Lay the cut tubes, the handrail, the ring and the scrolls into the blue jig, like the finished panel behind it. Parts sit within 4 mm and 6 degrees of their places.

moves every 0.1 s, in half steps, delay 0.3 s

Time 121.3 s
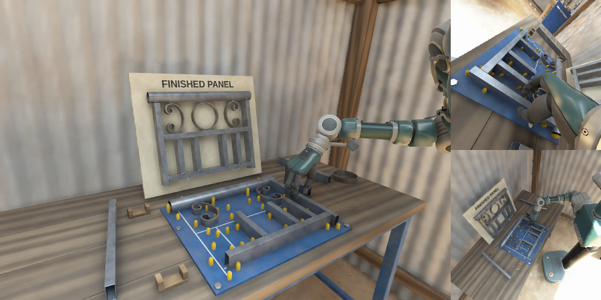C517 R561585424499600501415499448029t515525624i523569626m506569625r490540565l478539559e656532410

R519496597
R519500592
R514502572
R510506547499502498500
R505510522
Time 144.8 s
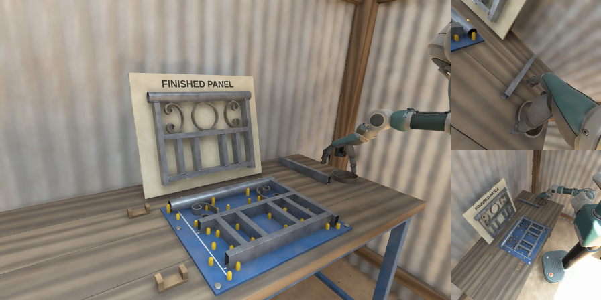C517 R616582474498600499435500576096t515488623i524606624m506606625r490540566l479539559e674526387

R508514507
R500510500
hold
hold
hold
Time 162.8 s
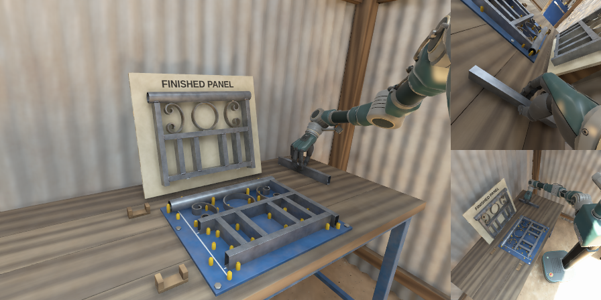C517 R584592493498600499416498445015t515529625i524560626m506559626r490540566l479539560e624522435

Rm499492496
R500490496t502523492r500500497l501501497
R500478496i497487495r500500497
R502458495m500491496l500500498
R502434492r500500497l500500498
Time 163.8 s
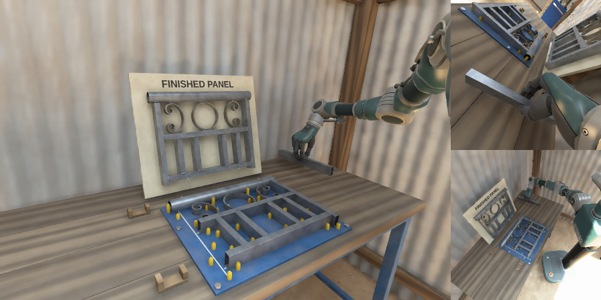C517 R583579491498600500417498445012t514531624i524558626m507559625r490540559l479540554e636518434

R452496396
R449496398
R448496401500502500500r500502499e520514478
R447496403e514510483
R446496406e505512488
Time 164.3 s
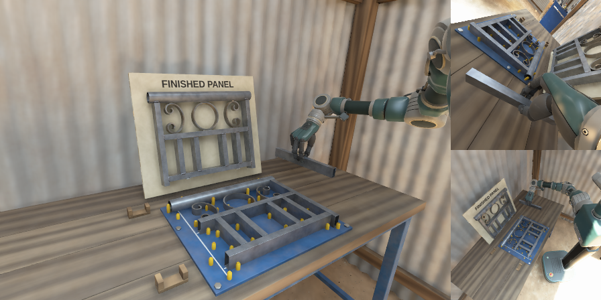C517 R575575470498600500417499445012t514531624i524558626m507559625r490541556l478541551e647521426

R445496407e499512494
R442496411e493510499
R441496414e485508506
R440496415499502503500e481508508
R439496417e472512511
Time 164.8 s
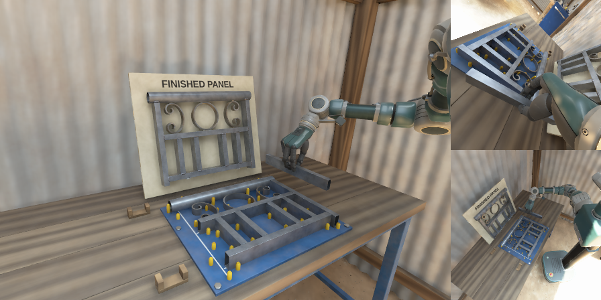C517 R559575443499600500416500446012t514531624i524558626m507559625r490543556l478542551e649524422

R439496417e463518511
R438496420e455524509
R437496423e447534504
R434496425
R434496425
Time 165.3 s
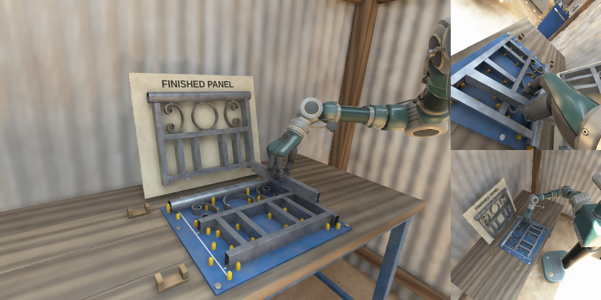C517 R543575421499600500416499446012t514531624i524558626m507559625r490543556l478542551e641528425

R433496427500502500500t505522493i497486495
R432496430
R431496433
R430496434
R429496436
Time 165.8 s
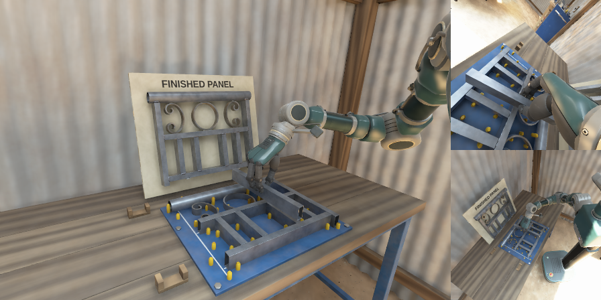C517 R525575402500600500415500447012t515531624i524558626m507559625r490543556l478542551e621540423

R428496439501502502500
R425496443
R424496444e415522457
R425498450
R430502456
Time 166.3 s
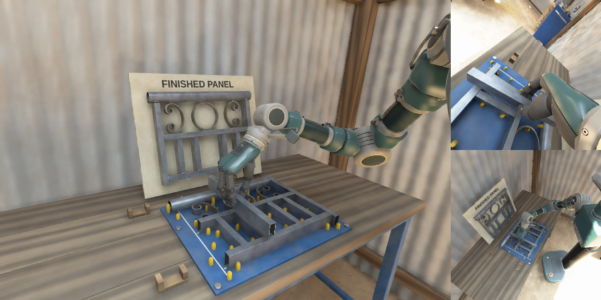C517 R505575386500600500415500447012t515531625i524558626m507559625r490543556l478542551e599549415

R443510470500502500500
R461526483
R480532493
R494526497
R500514496
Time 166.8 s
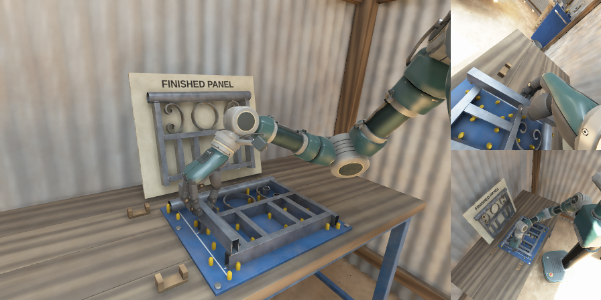C517 R487577375501600500415501448012t515531625i524558626m507559625r490543556l478542551e582552406

hold
R501500497t504522492i497486494m499492497
R502498499
hold
hold
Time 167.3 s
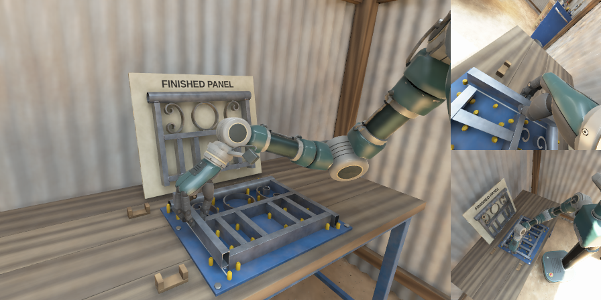C517 R485583375500600500415500448012t515531625i524558626m507559625r490543556l478542551e582553405

hold
R502498499
hold
hold
hold
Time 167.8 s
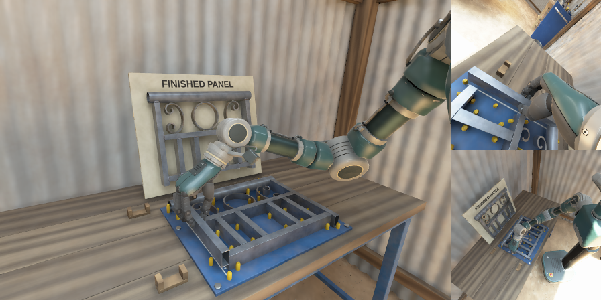C517 R485583375500600500415500448012t515531625i524558626m506559626r490543556l478542551e582553405

R502500499
R503504501498500501500
R504506500
R504508500
R503508501
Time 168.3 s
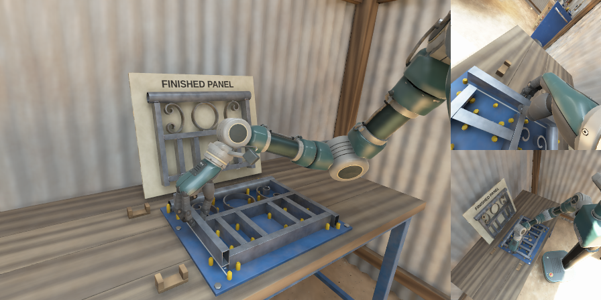C517 R485583375500600500415500448012t515531625i524558626m506559626r490543556l478542551e583553405

R503508501498502501500
R504508500
R504508498
R502508499
R504506500
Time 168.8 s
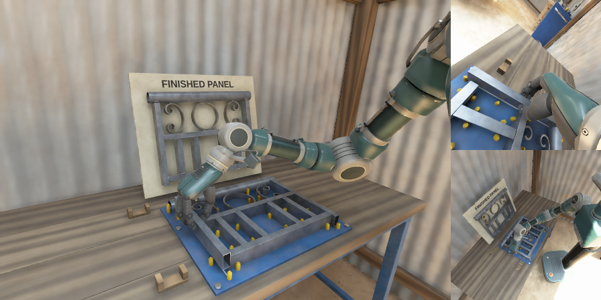C517 R486586376500600498414499449012t515531625i524558626m506559626r490543556l478542551e585553405

R507504501
R504504500
R502504499
R501508497
R501510497
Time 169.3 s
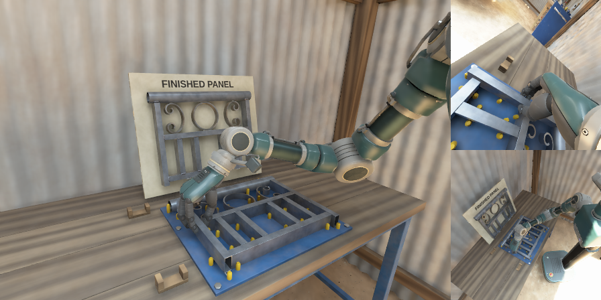C517 R487588376500600498414499449012t515531625i524558626m506559626r490543556l478542551e586554405

R501508497
R501504497t503522492
hold
hold
R501502497t501511497i499493497m500496498
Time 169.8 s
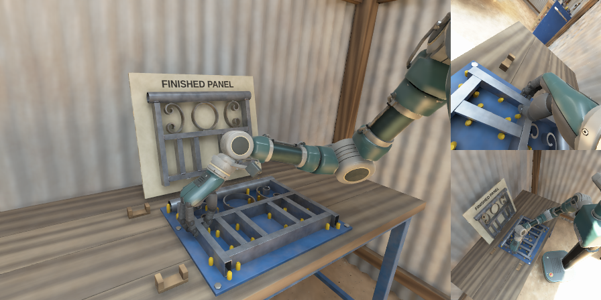C517 R487591376499600498414499449012t515531625i524558626m506559626r490543556l478542551e587554405

Rt501500500i500500501m500500501
Rt500499500i500501500m500501500
Rt500499500i500502500m500502500
Rt500499499i500502499m500502499
Rt500498500i500503500m500503500
Rt500492500i499510500m500509500r500498504l500499503
Rt500494500
Rt500497500r500498507l501498506
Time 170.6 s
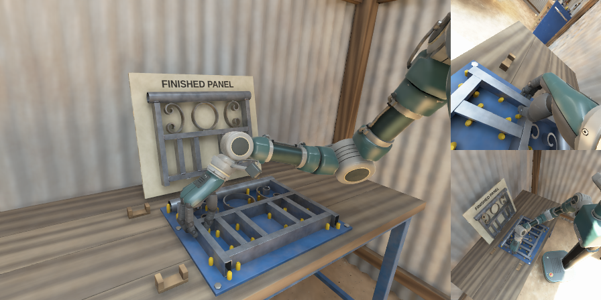C517 R487591376500600498414499449017t515528624i524560626m506561625r490543556l478542551e586554404

Rt500501500i500502500
Rr500500504l500500503
Rr500500502l500500502
R502492499r500500502l500500502
R502482499r500500502
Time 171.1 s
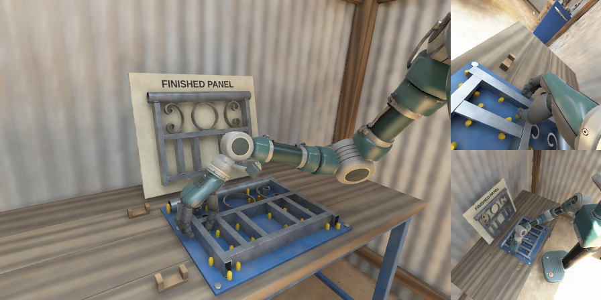C517 R487591376499600498414499449031t515523625i523570626m506570626r490541563l479539557e587554404

R506462499
R513436500
R526418502t500496500i500504500m500505500
R543412504t500490500i500510500m500510500
R557420505502500499500t500486500i500514500m500514500
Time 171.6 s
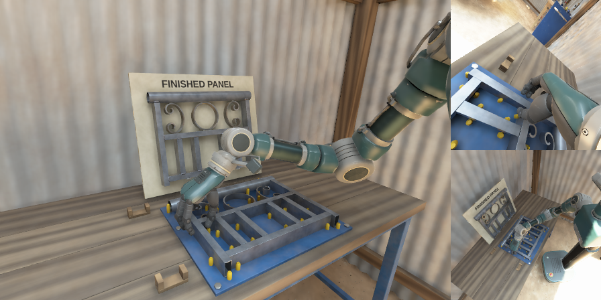C517 R488585376499600498414499449031t515524625i523570626m506570626r490541566l478539559e586553407

R565434506
R567448506
R567456506e542490523
R563462507501500497500
R555466504
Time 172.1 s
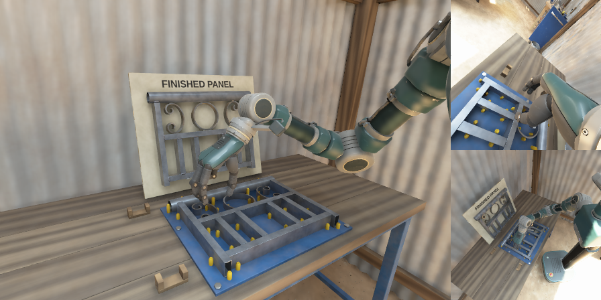C517 R499566378499600500414499449056t515512625i523583626m506583626r490541566l478539559e591549413

R543474504
R530482502
R518490499
hold
hold
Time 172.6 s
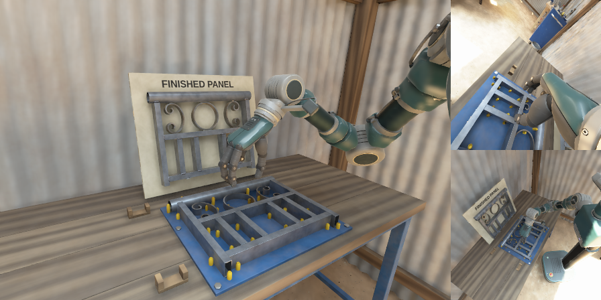C517 R515556380500600500414500449059t515510625i523584626m506584626r490541566l478539559e603546419

hold
hold
hold
hold
hold
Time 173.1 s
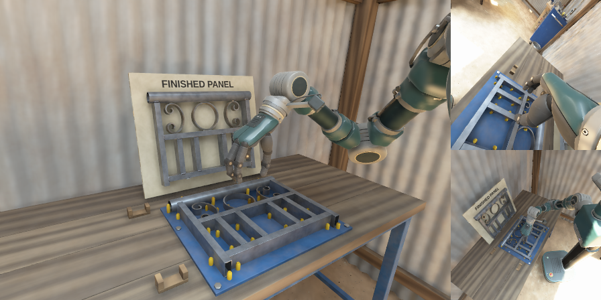C517 R516556381500600500414500449059t515510625i523584626m506584626r490541566l478539559e603546420

hold
hold
hold
hold
hold
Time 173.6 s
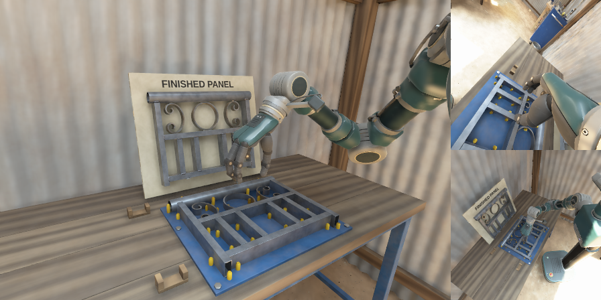C517 R516556381500600500414500449059t515510625i523584626m506584626r490541566l478539559e603546420

done
